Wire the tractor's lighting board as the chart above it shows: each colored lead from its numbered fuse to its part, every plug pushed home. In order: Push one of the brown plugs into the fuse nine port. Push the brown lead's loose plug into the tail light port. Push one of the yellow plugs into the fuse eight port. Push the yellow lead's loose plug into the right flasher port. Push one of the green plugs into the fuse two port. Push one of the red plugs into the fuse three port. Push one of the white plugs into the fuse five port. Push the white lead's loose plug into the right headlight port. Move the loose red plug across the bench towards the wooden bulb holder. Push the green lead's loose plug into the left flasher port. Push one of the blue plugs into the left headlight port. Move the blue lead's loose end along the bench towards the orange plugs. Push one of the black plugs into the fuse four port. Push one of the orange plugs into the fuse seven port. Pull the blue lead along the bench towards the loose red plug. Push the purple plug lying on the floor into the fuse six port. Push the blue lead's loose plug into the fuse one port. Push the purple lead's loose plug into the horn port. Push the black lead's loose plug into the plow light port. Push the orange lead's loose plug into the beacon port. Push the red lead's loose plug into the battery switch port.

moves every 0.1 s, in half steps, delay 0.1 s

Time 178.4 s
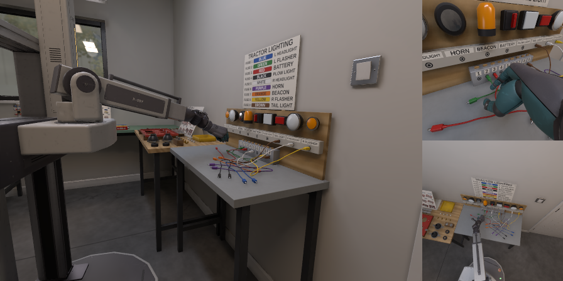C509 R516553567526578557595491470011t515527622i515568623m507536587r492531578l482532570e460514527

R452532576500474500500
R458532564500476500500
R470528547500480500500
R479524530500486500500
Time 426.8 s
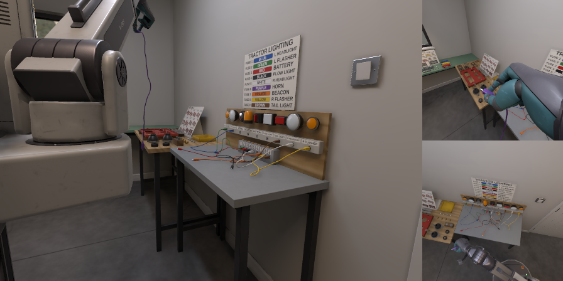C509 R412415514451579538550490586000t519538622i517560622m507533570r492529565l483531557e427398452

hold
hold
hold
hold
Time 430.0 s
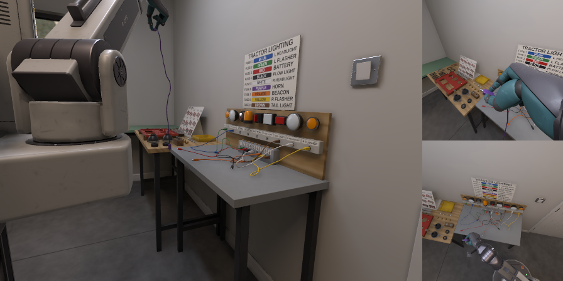C509 R437415507465578553577491564000t518537622i516559622m507533570r492529565l483531557e436398443

R585500472501534503500
R589500470501536503500i503486496
R589498470500538500500
R591496471500538500500t501515494i502487496
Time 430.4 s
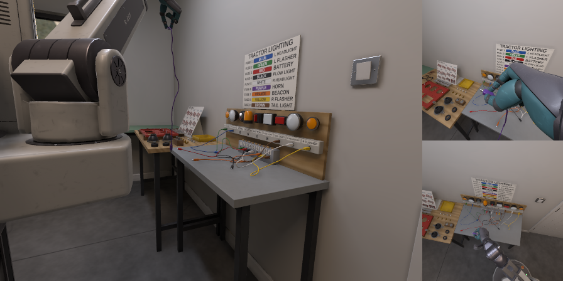C509 R453414502476577559589493545000t518537622i517559622m507533570r492529565l483531557e440398440

R591498471499538502500t501514494
R591498471499538502500t501513495i501488496
R591498471499538502500t501515494i502486496
R591498471499538502500t502519492i503481494
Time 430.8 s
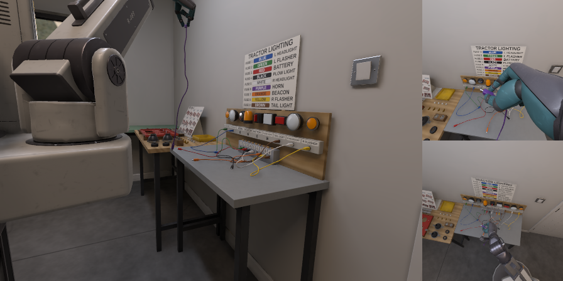C509 R472414496492577564598494520000t518538622i517559622m507533570r492529565l483531557e447398439

R593498472499538502500t502524489i504476491
R592498473500538500500t502522490i503480492
R590498472500538500500t501519492i502484494
R591498471499538502500t501516494i502486496
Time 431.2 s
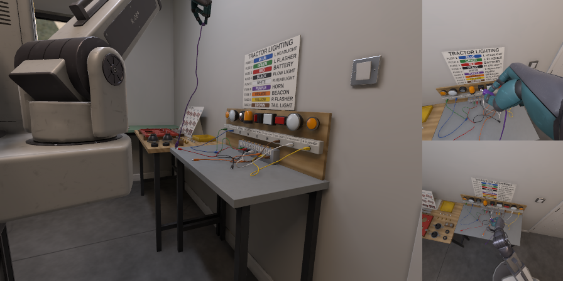C509 R491414490508577564600495493000t518538622i517559622m507533570r492529565l483531557e455397440

R593496472499538502500t501520491i503483494
R592498473499538502500t502527486i505473489
R593498475499538502500t502524488i505475490
R592498473499538502500t502522490i504478492
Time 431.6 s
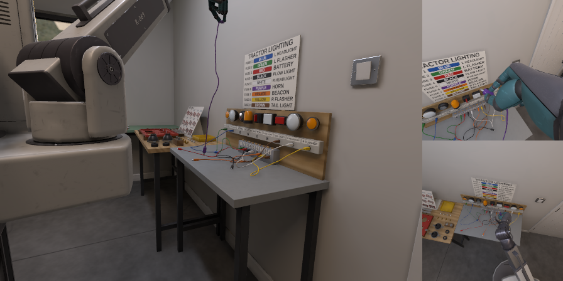C509 R510413484524577559594497466000t518538622i516559622m507533570r492529565l483531557e465395444

R592496473500538500500t502520491i504479493
R592498473500538500500t501520491i503480493
R585498476499536502500t501518492i503482494
R578498479499532502500t500516493i502486495
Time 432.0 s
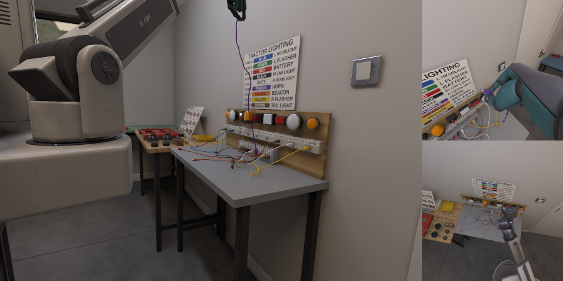C509 R531412478539578550580498440000t518537622i516558621m507533570r492529565l483531557e480393451

R573496480499528502500t500514495i502489497
R567496481499526502500t500512495i501491497
R560496483500524500500t500510496i501494498m500500499
R555498484500522500500t500508497i501494499
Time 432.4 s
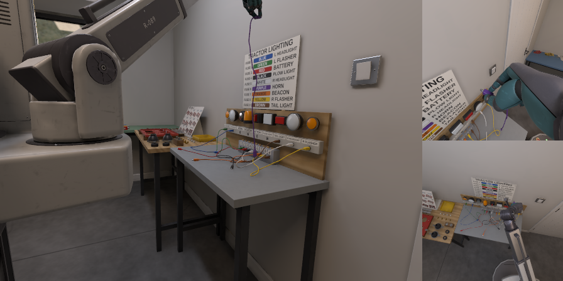C509 R544412475546578542569499427000t518537622i516559622m507533570r492529565l483531557e489391454

R546496486500518500500t500510497i501491498
R540496489500516500500t500513495i502486496m501500500
R534496490500514500500
R527496492500510500500t501512496i502489497
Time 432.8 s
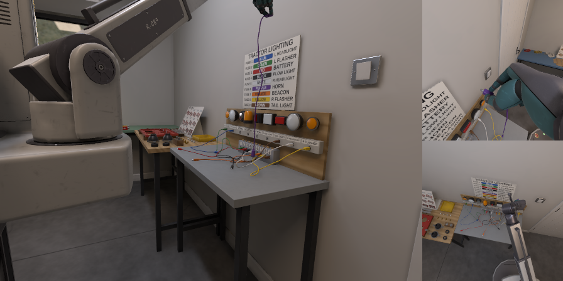C509 R553411472552578535557499418000t517538622i516559622m507533570r492529565l483531557e500390458

R522496493499508502500t501511496i502490497
R513498495t501510496m499500500
R507500497500502500500i501490497
R504500498t501512495i501488496
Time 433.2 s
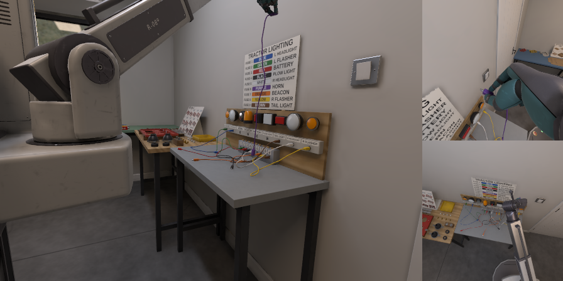C509 R556410471552578533554499416000t517538622i516560622m507533570r492529565l483531557e502389459

Rt501515494i502485496
hold
Rt501515494
Rt501513495i502488497 B500503500
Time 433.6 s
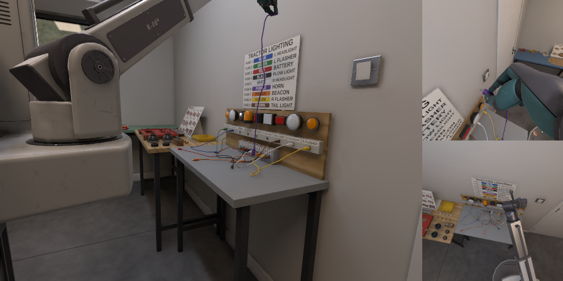C509 R556410471553578533554499416000t517537622i516559622m507533570r492529565l483531557e502389459

Rt501511496i502491498 B500509500
Rt501510497i501492498 B500517500
Rt500509497i500494498 B501524500
Ri500495499 B501531500
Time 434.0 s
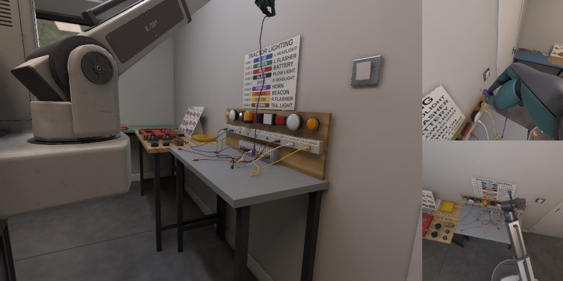C509 R553410476553578533554499416000t517537623i516559622m507533570r492529565l483531557e499389465

Rt500509497m500500501 B501537500
Rt500508497i500496499m500500502r499501499l500500502 B501543499
Rm500500503r499501500 B502550499
Rl501500503 B502555500
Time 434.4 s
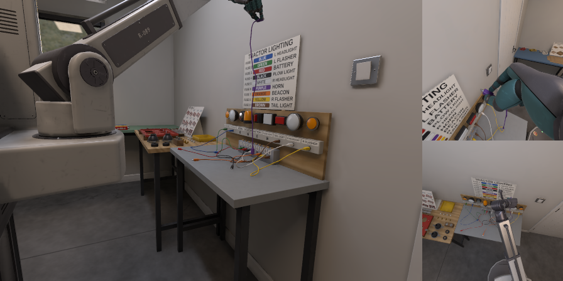C509 R545410488553578533554499416000t517537622i516560622m507533571r492529565l483531557e492389475

Ri501494498 B501558500
Rt501508497i501493498l501500501 B501561499
Rt501509497i501491498m500500499r500500498 B502565499
Rt501513495i502488497r500500497 B502567500
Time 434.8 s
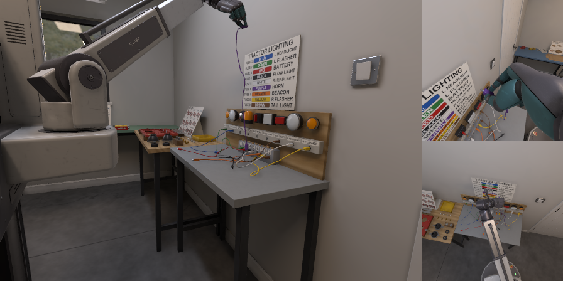C509 R529410513553578533554499416000t517538622i516560622m507533573r492530566l483531558e476389502

Rt502515494i503485496m500500498l501500500 B502567500
Rm500500498l500500499 B502567499
Rt501513495i501487496 B502567499
Rt500512496i500490497 B502565499
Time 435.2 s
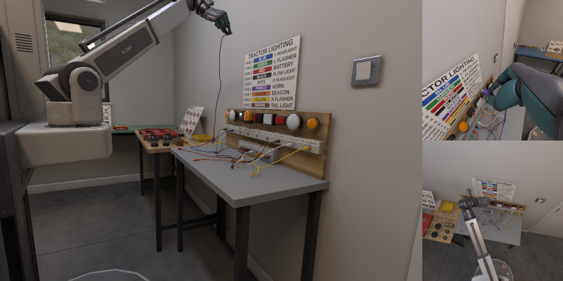C509 R516410534553578533554499416000t518538622i517559622m507533571r492529565l483531557e464389520

Rt501511497i501492498l501500500 B502563500
Rt501510497i501493498 B501560500
Rt501509497i501494499l501500501 B501557499
Rt500508497i500495499m500500501l501500502 B502552499
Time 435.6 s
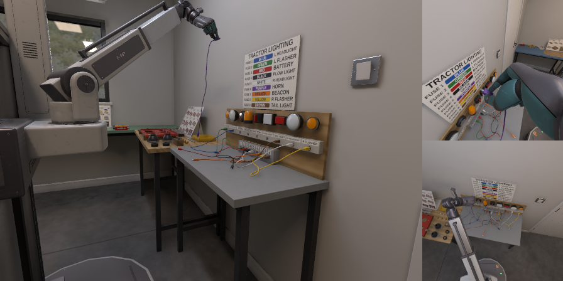C509 R501410559553578533554499416000t518537623i516559622m507533571r492529564l483531557e447389547

Ri501496499m500500503r500500501l501500503 B502547500
Rm500500504l501500504 B501541500
Rr500500502 B500534500
Rt500509497i501491498r499500500 B501528500
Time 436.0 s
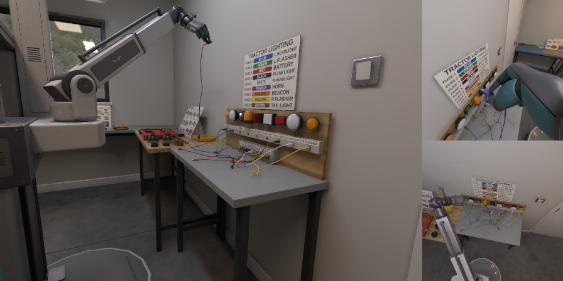C509 R492410572553578533554499416000t517538622i516561622m507533574r492529566l483531559e440389559

Rt501513495i502487496m500500499r499500497l501500500 B501521500
Ri502486496m500500497l501500499 B500513499
Rt501512495i501488496r500500496l501500498 B500506500
Rt501513495i501488497m500500497
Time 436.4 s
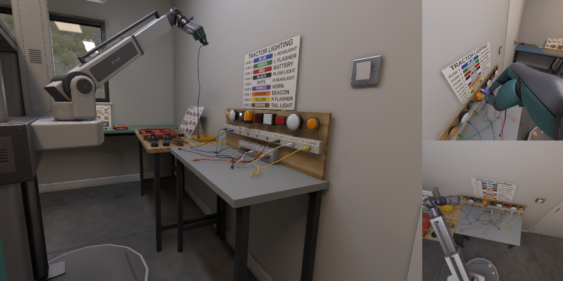C509 R488410579553578532554499416000t517538622i516560622m507533573r492529566l483531558e435389567

hold
Rt502516493i503484495
Rt501514494i502486496
Rt501512495i502489497
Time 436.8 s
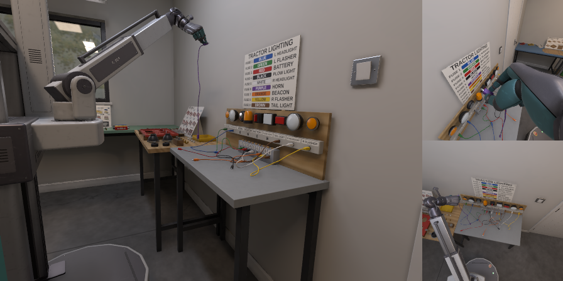C509 R488410579553578533554499416000t517538622i516560622m507533570r492529565l483531557e434389568

Rt501511496i501490497
Rt501510496
hold
Rt501513495i502487496
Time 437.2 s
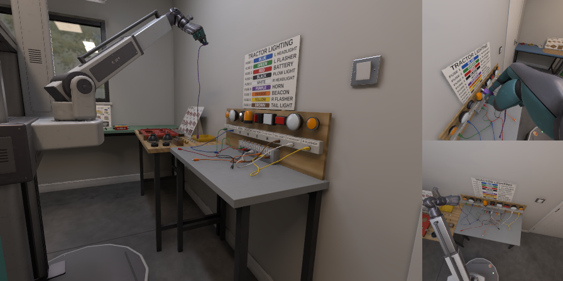C509 R488410579553578533554499416000t517538622i516560622m507533570r492529565l483531557e434389568

Rt502516494i503484496
hold
hold
Rt501515494i501487496
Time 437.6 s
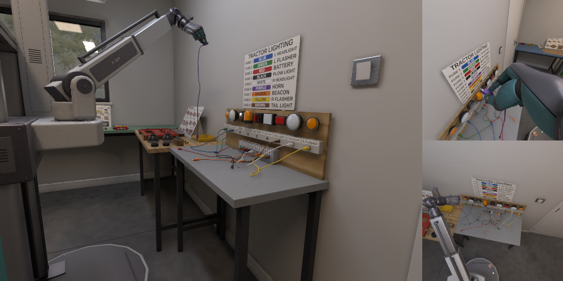C509 R488410579553578533554499416000t518538623i517559622m507533570r492529565l483531557e434389568

Rt501513495i500490497
Rt500510496i500493498
Rt501509497i501494499
Rt500508497i500496499m500500502l501500502
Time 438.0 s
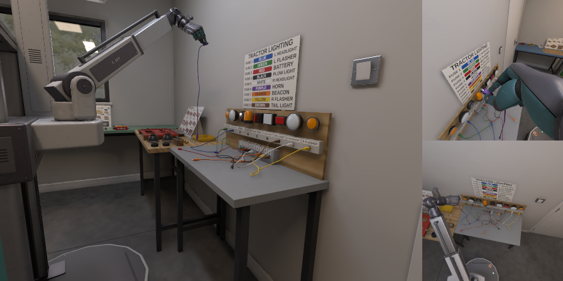C509 R488410579553578533554499416000t518537623i516559622m507533570r492529565l483531557e434389568

Rm500500503r499500500l501500503
Rm500500504r500500501
Rr500500501l501500503
Ri501494499
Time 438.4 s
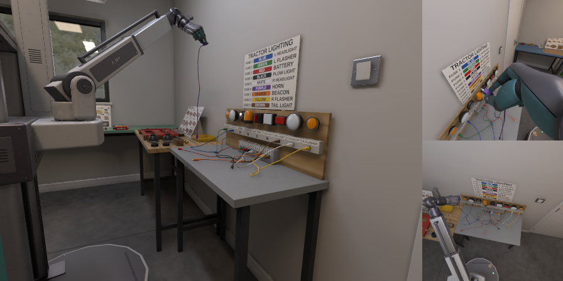C509 R488410579553578533554499416000t517537623i516560622m507533574r492529566l483531559e434389568

Rt501509497
Rm500500499r499500498
hold
Ri501493498l501500500
hold
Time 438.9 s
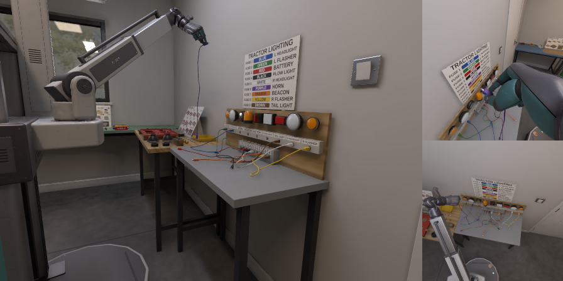C509 R488410579553578533554499416000t517537623i516560622m507533574r492529567l483530560e434389568

Rt500509497
Rt500511496i501490498m500500499r500500497
Rt501515494i502485496m500500498l500501500
Rt502516493i503483495m500500497r500500497l500501499
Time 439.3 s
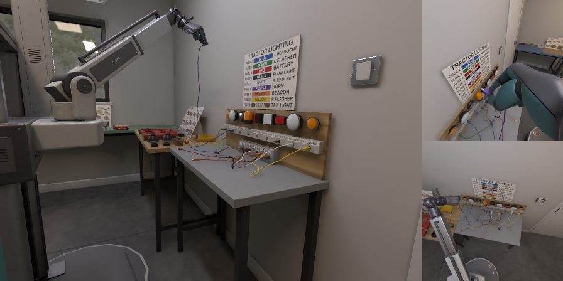C509 R488410579553578533554499416000t517538622i516561622m507533573r492529566l483530559e434389568

Ri503485496
Rt501513495i502488497l501500499
Rt501511496i501490498r500500498
Rt500510496i500492498m500500499
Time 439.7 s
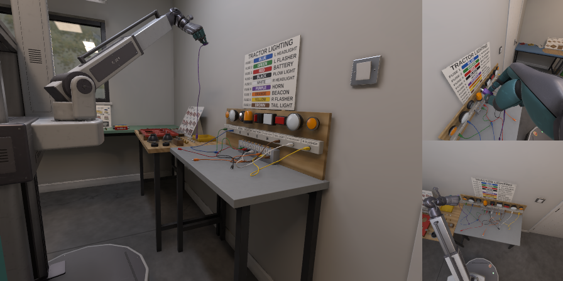C509 R488410579553578533554499416000t518538623i517559622m507533571r492529564l483531557e434389568

hold
Rt501509497i501494499l501500501
Rt501509497m500500501r499500500l501500502
Ri501495499m500500502
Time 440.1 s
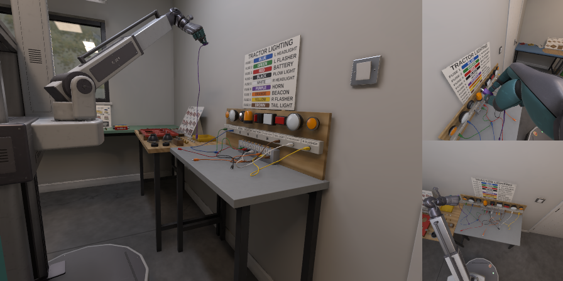C509 R488410579553578533554499416000t517537623i516559622m507533570r492529564l483531557e434389568

Rm500500503r499500501l501500503
hold
hold
R507506500500504500500
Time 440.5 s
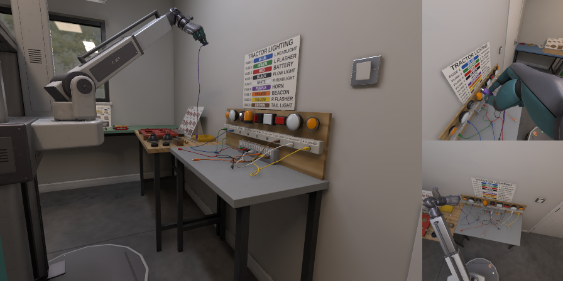C509 R488410579553578533554499416000t518537623i516560622m507533573r492529566l483531559e434389568

R509514501500506500500
R510524502500508500500
R510536502500508500500
R512550501500508500500
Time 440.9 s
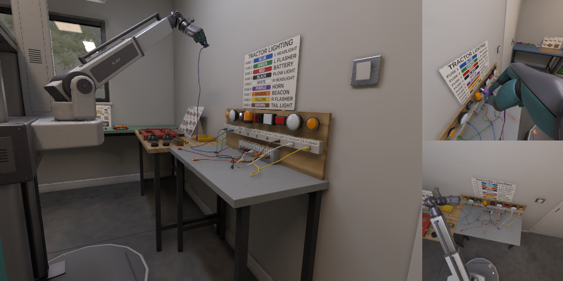C509 R489415580555578530549499413000t518537623i516560622m507533573r492529566l483531559e436393570

R512564501500508500500
R512578501502510501500
R513586499501508503500
R516574484i501493498
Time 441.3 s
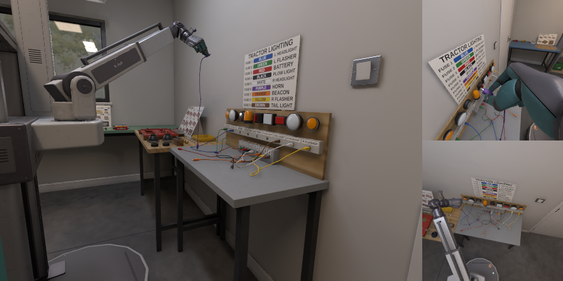C509 R491431580556578527544499410000t518537623i516560622m507533573r492529566l483531559e438407572

R521558463502502501500t501511496i501491498m500500499r500501498l501500500
R527560443t501512495i501489497r500500497
R534570431502500501500t501511496i501490497m500500498l501500499
R534576426502500501500t501511496i502489497m500500498
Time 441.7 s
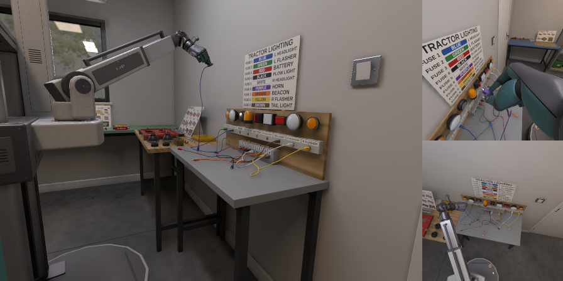C509 R496443571556578527543500410000t518538622i516560622m507533572r492529565l483531558e440416566

R534576426502500501500t501513495i502487496
R533576425502500501500t502519492i503481494
R531576424503500502500t503527486i505472489
R531578424t503531483i506469486
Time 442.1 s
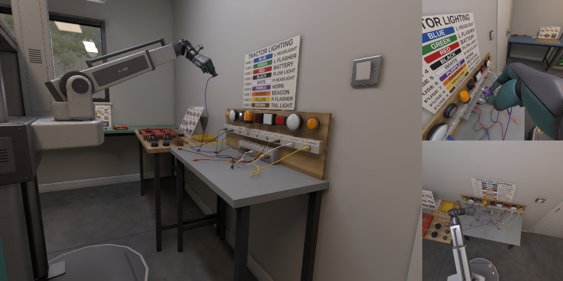C509 R503461554555578529543502410000t518539622i516560622m507533571r492529564l483531557e446434547

R530576426502502501500i506469486
R536578430502502501500t503527486i505473489l501500500
R545580436503500499500t502524488i504477491m500500499
R557578450503500499500t502521490i504480493
